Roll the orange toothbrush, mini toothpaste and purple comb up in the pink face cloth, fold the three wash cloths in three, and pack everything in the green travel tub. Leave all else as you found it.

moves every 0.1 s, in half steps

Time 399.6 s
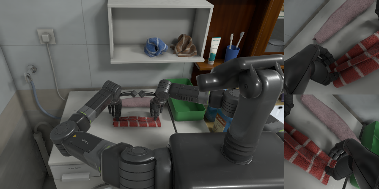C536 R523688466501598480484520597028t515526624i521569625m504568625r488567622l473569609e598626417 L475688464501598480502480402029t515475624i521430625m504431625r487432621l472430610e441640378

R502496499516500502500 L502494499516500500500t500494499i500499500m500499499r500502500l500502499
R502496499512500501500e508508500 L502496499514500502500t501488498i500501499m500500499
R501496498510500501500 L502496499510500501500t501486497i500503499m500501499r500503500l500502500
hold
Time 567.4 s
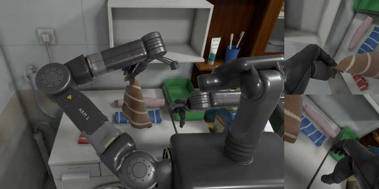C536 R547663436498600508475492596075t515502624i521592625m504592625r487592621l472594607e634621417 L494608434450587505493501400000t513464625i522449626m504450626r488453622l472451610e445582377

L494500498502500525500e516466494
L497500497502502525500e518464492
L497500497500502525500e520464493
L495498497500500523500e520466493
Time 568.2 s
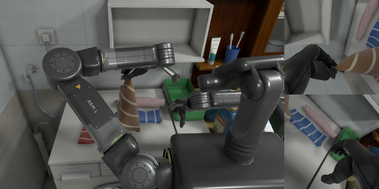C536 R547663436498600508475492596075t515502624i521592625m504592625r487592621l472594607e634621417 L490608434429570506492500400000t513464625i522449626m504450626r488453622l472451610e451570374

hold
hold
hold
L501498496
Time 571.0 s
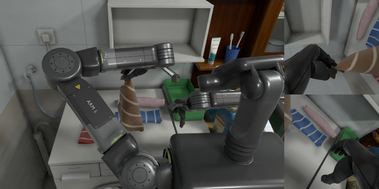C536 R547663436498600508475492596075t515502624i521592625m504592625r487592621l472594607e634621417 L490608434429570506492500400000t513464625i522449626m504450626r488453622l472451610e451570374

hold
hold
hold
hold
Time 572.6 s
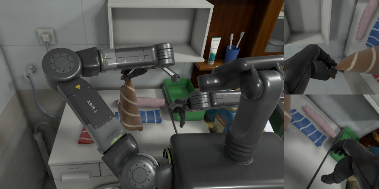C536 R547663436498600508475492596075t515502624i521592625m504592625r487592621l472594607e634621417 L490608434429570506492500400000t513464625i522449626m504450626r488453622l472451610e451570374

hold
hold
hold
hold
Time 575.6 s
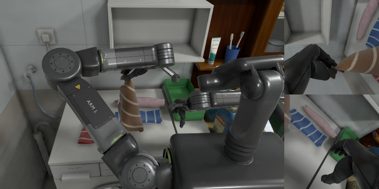C536 R547663436498600508475492596075t515502624i521592625m504592625r487592621l472594607e634621417 L490608434429570506492500400000t513464625i522449626m504450626r488453622l472451610e451570374

R505498497 L498496491501498498500e499490489
R509500496 L492496483501494496500e495486480
R518500494 L480496472503486490500e487486470
R525500492 L472496466504480486500e477498467
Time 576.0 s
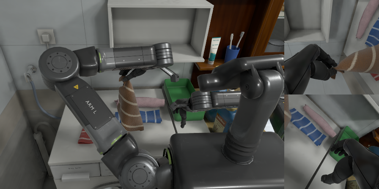C536 R549663435498600508475492596075t515502624i521592625m504592625r487592621l472594607e636621417 L488608431431573503497501400000t513464625i522449626m504450626r488453622l472451610e450568371

R529500493 L467494460505478483500e470508465
R531502493 L463496457503478482500e465516466
R531500493 L462496457505476483500e464516464
R529502493 L463496457505476483500
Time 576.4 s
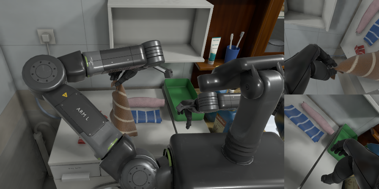C536 R555664434497600508475492596075t515502624i521592625m504592625r487592621l472594607e642621415 L481608422441581495513504401000t513464625i522449626m504450626r488453622l472451610e443571363

R531502493 L464496456503476482500
R531502493 L464494456505478483500
R531500493 L464496456505478483500
R531500493 L463496457505476483500
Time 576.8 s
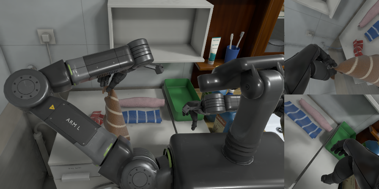C536 R561664433498600508475492596075t515502624i521592625m504592625r487592621l472594607e648622412 L473608413454588489530504405000t513464625i522449626m504450626r488453622l472451610e435577355

R531502493 L463496457502476484500
R530502495 L463496457502478484500
R530502495 L465496458504478485500e476528457
R526502494 L469496461504478485500e481518452
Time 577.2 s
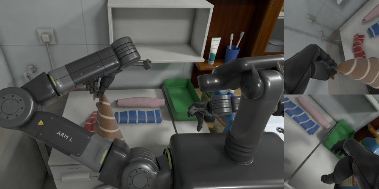C536 R567665433498600508475492596075t515502624i521592625m504592625r487592621l472594607e654622409 L466608404468593485546502411000t513464625i522449626m504450626r488453622l472451610e430583346

R520500495 L476496471503484488500e488510460
R515500498 L486496482500490492500e492506473
L496498493
hold
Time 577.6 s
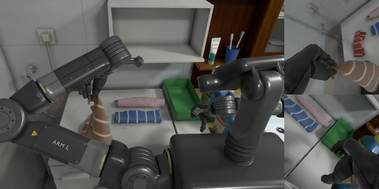C536 R570665432498600508475492596075t515502624i521592625m504592625r487592621l472594607e657623407 L462608399475596484553500415000t513464625i522449626m504450626r488453622l472451610e428585340

R502498501
hold
hold
hold
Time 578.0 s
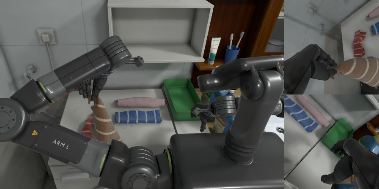C536 R570665432498600508475492596075t515502624i521592625m504592625r487592621l472594607e657623407 L462608399475596484553499415000t513464625i522449626m504450626r488453622l472451610e428585340

hold
L502496501
hold
L502498501
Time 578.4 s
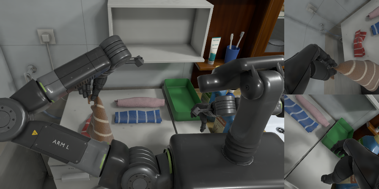C536 R570665432498600508475492596075t515502624i521592625m504592625r487592621l472594607e657623407 L462608400475596484553500415000t513464625i522449626m504450626r488453622l472451610e428585340

R502498501
hold
hold
hold
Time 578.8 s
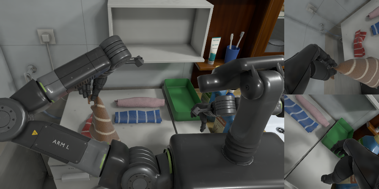C536 R570665432498600508475492596075t515502624i521592625m504592625r487592621l472594607e657623407 L462608400475595484553500415000t513464625i522449626m504450626r488453622l472451610e428585340

hold
hold
hold
hold
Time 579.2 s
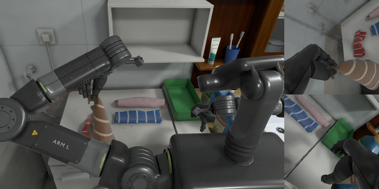C536 R570665432498600508475492596075t515502624i521592625m504592625r487592621l472594607e657623407 L462608400475595484553500415000t513464625i522449626m504450626r488453622l472451610e428585340

hold
hold
hold
hold
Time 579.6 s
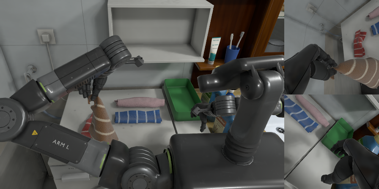C536 R570665432498600508475492596075t515502624i521592625m504592625r487592621l472594607e657623407 L462608400475596484553500415000t513464625i522449626m504450626r488453622l472451610e428585340

hold
hold
hold
hold
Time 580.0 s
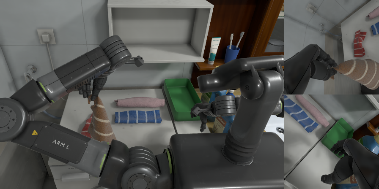C536 R570665432498600508475492596075t515502624i521592625m504592625r487592621l472594607e657623407 L462608400475596484553500415000t513464625i522449626m504450626r488453622l472451610e428585340

hold
hold
hold
hold
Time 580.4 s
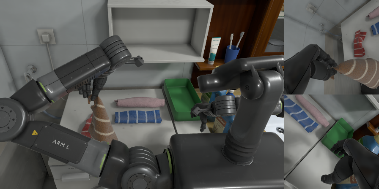C536 R570665432498600508475492596075t515502624i521592625m504592625r487592621l472594607e657623407 L462608400475596484553500415000t513464625i522449626m504450626r488453622l472451610e428585340

hold
hold
L504500501
L504506501
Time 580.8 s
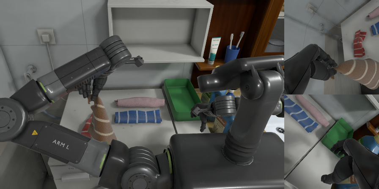C536 R570665432498600508475492596075t515502624i521592625m504592625r487592621l472594607e657623407 L462608400475596484553500415000t513464625i522449626m504450626r488453622l472451610e428585340

L507512504
L509518506
L513524514
L520528520
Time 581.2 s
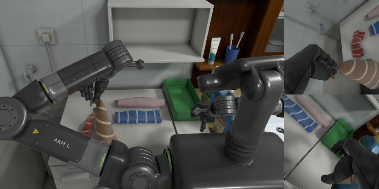C536 R570665432498600508475492596075t515502624i521592625m504592625r487592621l472594607e657623407 L463612401475595484553499415000t513464625i522449626m504450626r488453622l472451610e428585342

R502500501 L525526525
L530522528
L535516534
L538512539
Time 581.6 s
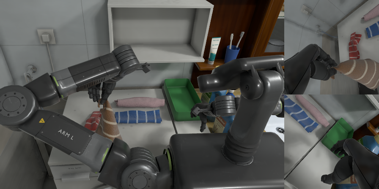C536 R570665432498600508475492596075t515502624i521592625m504592625r487592621l472594607e657623407 L469617408475595484553499415000t513464625i522449626m504450626r488453622l472451610e431581348

L538512539e527466538
L538512539e530468537
L536514538
L536516536
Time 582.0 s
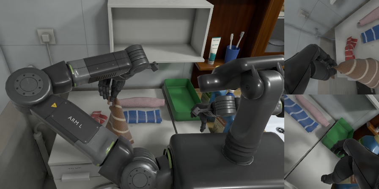C536 R570666432498600508475492596075t515502624i521592625m504592625r487592621l472594607e657623407 L476621416475595483553499415000t513464625i522449626m504450626r488453622l472451610e437575357

L536516536
L536516536
L534518536
L534520536
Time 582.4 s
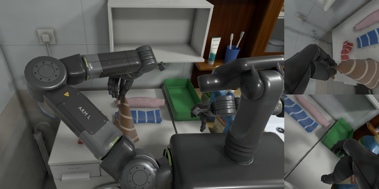C536 R570665432498600508475492596075t515502624i521592625m504592625r487592621l472594607e657623407 L484625424475595484553499415000t513464625i522449626m504450626r488453622l472451610e444572366

L533522533
L533522533
L531526531
L531528531e532498535
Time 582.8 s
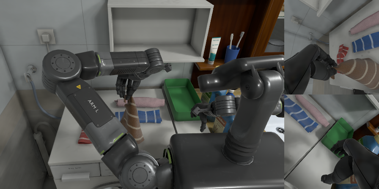C536 R570665432498600508475492596075t515502624i521592625m504592625r487592621l472594607e657623407 L490630432475595484553499415000t513464625i522449626m504450626r488453622l472451610e450572375

L529530530
L529528530
L530530528502500501500
L530530528
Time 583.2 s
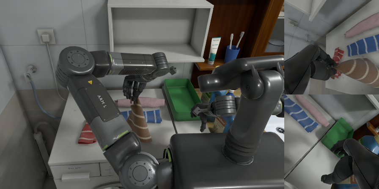C536 R570665432498600508475492596075t515502624i521592625m504592625r487592621l472594607e657623408 L496637439475595484553500415000t513464625i522449626m504450626r488453622l472451610e457573383

L528532528
L528534528
L528534528
L526534527
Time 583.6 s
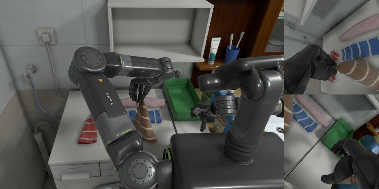C536 R570665432498600508475492596075t515502624i521592625m504592625r487592621l472594607e657623408 L502644446475595484553500415000t513464625i522449626m504450626r488453622l472451610e464576390

L525532525e530512526
L521528522
L518522517
L513518514
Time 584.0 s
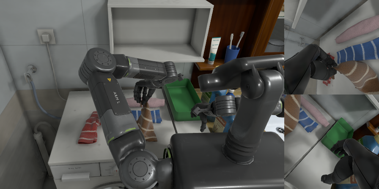C536 R570666432498600508475492596075t515502624i521592625m504592625r487592621l472594607e657623407 L507651451475595484553500415000t513464625i522449626m504450626r488453622l472451610e470579396

L508510508
L505506503
hold
L501498498
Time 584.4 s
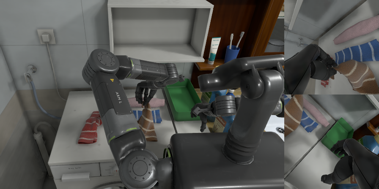C536 R570665432498600508475492596075t515502624i521592625m504592625r487592621l472594607e657623407 L508653452475595484553500415000t513464625i522449626m504450626r488453622l472451610e471580397

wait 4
L497498497
hold
hold
hold
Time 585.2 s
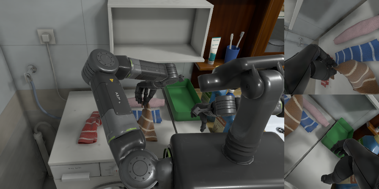C536 R570665432498600508475492596075t515502624i521592625m504592625r487592621l472594607e657623407 L508653452475595484553500415000t513464625i522449626m504450626r488453622l472451610e471580397

R493498494t500503500i500496500m500497500r500497500l500498501 L498500501
R484498490502502501500t500509500i500494500m500495500r500495500l500492502 L497502505501500498500
R469498484504506501500t500505500i500494500m500495500r500495500l500491502e463496522 L493506513501500496500
R455498476506508500500t500505500i500494500m500495500r500495500l500496501 L489510520501500496500
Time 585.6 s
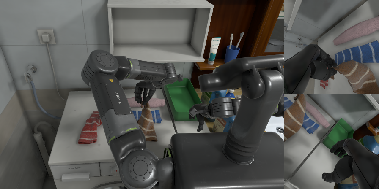C536 R566665430497599510477490597064t515508624i521586625m504587625r487587621l472586610e653623410 L507654455476596485553499415000t513464625i522449626m504450626r488453622l472451610e470581397

R445498471506510500500t500504500m500495500r500495500l500497500 L488512524501500496500
R443498471506512500500t499500500i500499500m501500500 L487514526502500494500
R442498470506512502500t500506500i500496500m500499500 L487514526502500494500
R442498468506510502500t500501500i500499500m500498500r500499500e411500524 L487514526502498494500
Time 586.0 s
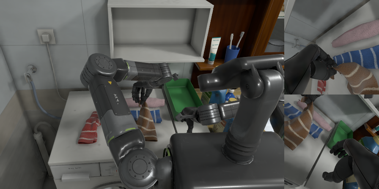C536 R554665424498599514485486598057t515511624i521582625m504585625r487583621l472584609e636624416 L504657460480597485553498415000t513464625i522449626m504450626r488453622l472451610e469585398

R442498468508510502500t501506500i500497500m500498500e410478522 L487512526503500495500
R443498471508512500500t501513499i500494500m500495500e407460517 L488512524503500495500
R442500475506514500500t500499500i500501500m500499500e404452510 L488512524502500494500
R443502481506514502500e410468504 L489512526502500494500
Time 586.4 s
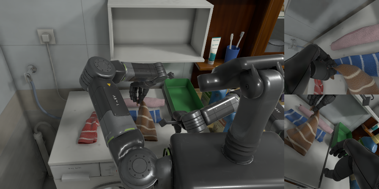C536 R542666419499598520494480598048t515517624i521579625m504581625r487583621l472584609e616617420 L502661466484598486553497415000t513464625i522449626m504450626r488453622l472451610e468588399

R441506489504518501500e412494498 L489514526
R441510495504522499500t500497500 L489512526503500497500
R440510499504524499500 L491512527503500495500
R440512499504522501500 L489514526502500494500
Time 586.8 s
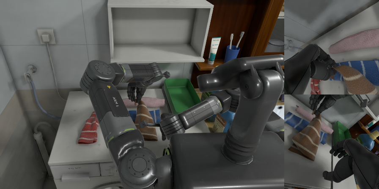C536 R529668418503597522510477597055t515512624i521582625m504582625r487583621l472584609e597618418 L499664472487598487553496415000t513464625i522449626m504450626r488453622l472451610e468592400

R442510501504522501500e426504481 L490512524501500496500
R450508502504520501500e431490478 L493510521501500496500e505508505
R465506499504514501500e447490480 L496506515
R480504499502508501500e470496488 L497500510502498499500
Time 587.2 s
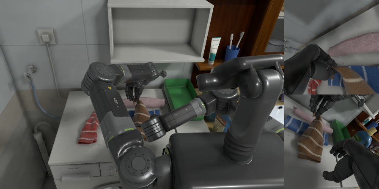C536 R519670419506597524522475594055t515512624i521582625m504582625r487583621l472584609e583618413 L497666477490599487553495415000t513464625i522449626m504450626r488453622l472451610e468594401

R492500498 L501500502
hold
hold
R502498499
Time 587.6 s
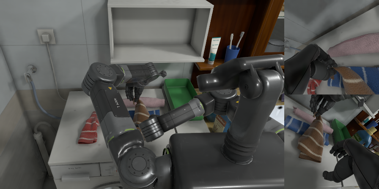C536 R518670419506597524523475594055t515512624i521582625m504582625r487583621l472584609e582618413 L497667477490599488553495416000t513464625i522449626m504450626r488453622l472451610e468594401

hold
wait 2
L504496499
hold
hold
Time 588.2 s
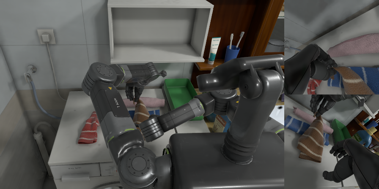C536 R518670419506597524523475594055t515512624i521582625m504582625r487583621l472584609e582618413 L497667477490599488553495416000t513464625i522449626m504450626r488453622l472451610e469594402

hold
R490502506500498500500t500505500i500495500m500495500r500495500l500496500
R480506513498496501500e493516496
R470510521496494501500t500505500i500495500m500495500r500495500l500496500e495526497
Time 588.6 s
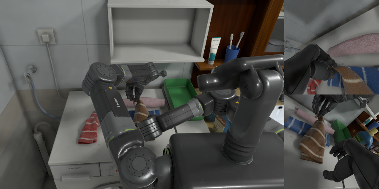C536 R516671420505597524522476595048t515515624i521578625m504579625r487579621l472581609e581619412 L497667477490599488553495416000t513464625i522449626m504450626r488453622l472451610e469594402

R464514526494490500500t500502500i500499500m500499500r500497500l500497500e489526493
R459514529496490501500t500509499i500496500m500498500r500498500e487522493
R459514529495490503500t500501500i500499500m500499500e486528490
R460516527495490503500t500509499i500495500m500496500e484526490
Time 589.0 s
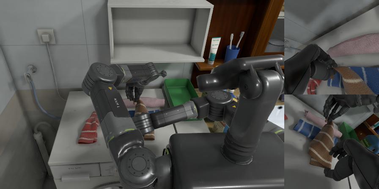C536 R507675426504598519515480597039t515521624i521575625m504576625r487576621l472578609e578625411 L497667477490599488553495416000t513464625i522449626m504450626r488453622l472451610e469594402

R462512525495490503500t500497500i501500500m500499500e485524488
R467512523496492501500i500501500e485526488
R475508516498494501500i500502500e486518490
R487504509499496502500 L503498497
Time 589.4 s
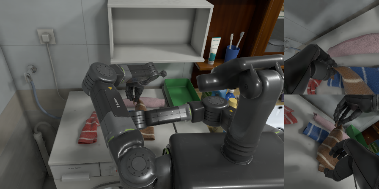C536 R500678431502599516510484598041t515519624i521575625m504575625r487576621l472578609e575629408 L497667477490599488553495416000t513464625i522449626m504450626r488453622l472451610e469594402

hold
hold
hold
hold
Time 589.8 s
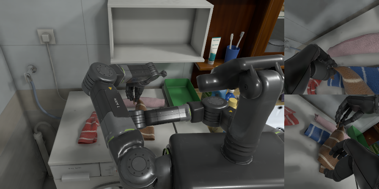C536 R499678432501599516509484598041t515519624i521575625m504575625r487576621l472578609e575630408 L497667477490599488553495416000t513464625i522449626m504450626r488453622l472451610e469594401

hold
R503502505496502501500t500501500m500499500r500498500l500498500
R503508511493502502500t500508499i500497499m500498499
R504516517489502503500t500502500i500499500m500499500r500498500
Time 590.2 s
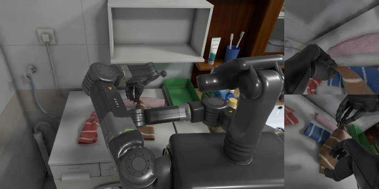C536 R499679433501599513510487599037t515522624i521574625m504574625r487575622l472576609e576630408 L497667477490599488553495416000t513464625i522449626m504450626r488453622l472451610e469594401

R503522519488504505500t500508499i500496500m500498500
R504526517491504504500t500497501i500500501m500500501
R503528513493502502500
R502528507
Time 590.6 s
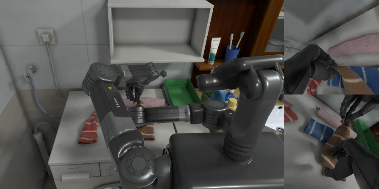C536 R499686437499600506512494599037t515521624i521573625m504574626r487574621l472576609e577633408 L497667477490599488553495416000t513464625i522449626m504450626r488453622l472451610e469594401

R501528502
R501524502
R502520501
hold
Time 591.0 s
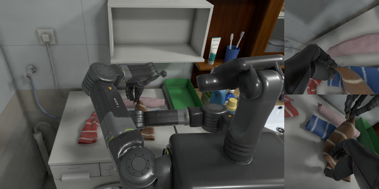C536 R499691437499600506512494599038t515520625i521573626m504574626r487574621l472576609e576636407 L497667477490599488553495416000t513464625i522449626m504450626r488453622l472451610e469594401

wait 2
R502500499m500500499
hold
Rt500505500i500494500m500495500r500495500l500496500
hold
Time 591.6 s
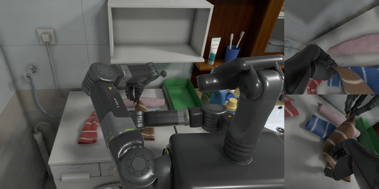C536 R499691438499600506512494599034t515522625i521571626m504571625r487572621l472574609e576637407 L497667477490599488553495416000t512464625i522449626m504450626r488453622l472451610e469594401

R502498499498500501500t500505500i500494500r500495500l500496500
Rt500505500i500494500m500495500r500495500l500495500
Rt500505500i500494500m500495500r500495500l500495500
Rt500505500i500493500m500494500r500495500l500495500
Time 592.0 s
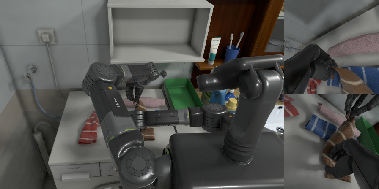C536 R499691438498600505512495599022t515528625i521565626m504566626r488566622l472568609e577637407 L497667477490599488553495416000t512464625i522449626m504450626r488453622l472451610e469594402

Rt500505500i500493500m500494500r500495500l500494500
Rt500504500i500493500m500494500r500495500l500494500
Rt500505500i500492499m500494500r500495500l500494500
Rt500505500i500491499m500494500r500495500l501494500
